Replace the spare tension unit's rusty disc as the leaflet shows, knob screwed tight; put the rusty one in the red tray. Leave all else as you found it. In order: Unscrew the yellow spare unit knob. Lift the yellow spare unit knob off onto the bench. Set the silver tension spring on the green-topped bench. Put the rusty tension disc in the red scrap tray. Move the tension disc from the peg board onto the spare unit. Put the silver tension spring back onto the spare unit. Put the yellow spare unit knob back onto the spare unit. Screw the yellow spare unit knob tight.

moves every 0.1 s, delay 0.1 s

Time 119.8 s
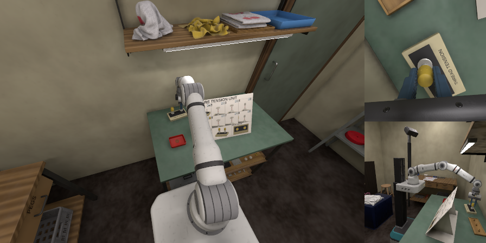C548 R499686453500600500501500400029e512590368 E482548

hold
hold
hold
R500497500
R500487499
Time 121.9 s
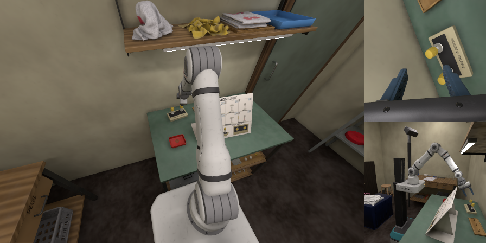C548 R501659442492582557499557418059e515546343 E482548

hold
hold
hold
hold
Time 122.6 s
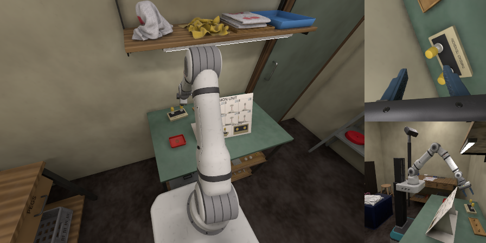C548 R501659442492582557499557418059e515546343 E482548

done
